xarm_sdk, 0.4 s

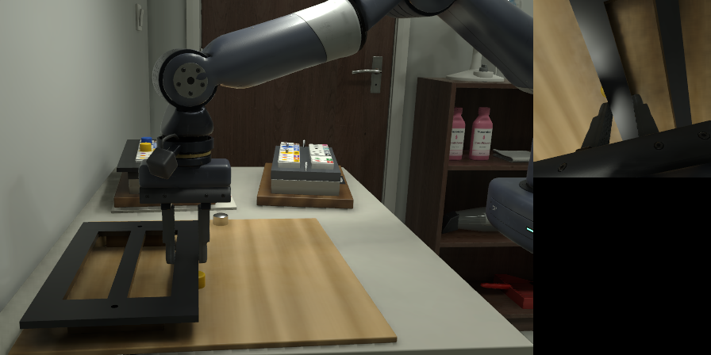R 692 146 45, 0 0 -100, 100 2 0, 30. Base. Camera 664 823 308, -11 -97 -23, -99 10 2
arm.set_servo_cartesian([691.6, 146.2, 45.4, -179.9, 0.0, 91.3])
arm.set_gripper_position(230)
base.move(0.0, 0.0, 0.0)

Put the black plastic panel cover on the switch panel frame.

arm.set_servo_cartesian([690.6, 145.7, 87.4, -180.0, 0.0, 91.3])
arm.set_gripper_position(144)
base.move(-0.1, 0.1, 0.0)
